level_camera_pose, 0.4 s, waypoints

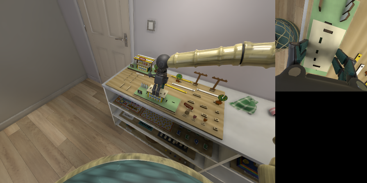R 151 529 559, 0 100 0, 53 0 85, 83. Base. Head 9 44. Camera 630, 0 69 72, 100 0 0
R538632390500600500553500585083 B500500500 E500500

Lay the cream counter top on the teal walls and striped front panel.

R538634390500600500553500585073
